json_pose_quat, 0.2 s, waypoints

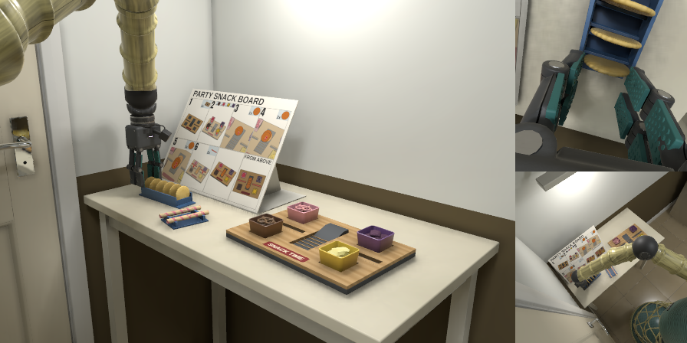R 729 274 47, 0 1 -100, -100 0 0, 45. Base. Camera -22 -773 417, 73 63 -27, 65 -76 0
{"arm": {"position": [0.729, 0.274, 0.047], "rotation": [0.005, -0.706, 0.709, 0.004], "gripper": 0.045}, "base": [0.000, 0.000, 0.000]}

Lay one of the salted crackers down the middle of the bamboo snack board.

{"arm": {"position": [0.729, 0.272, 0.071], "rotation": [0.005, -0.709, 0.706, 0.005], "gripper": 0.041}}
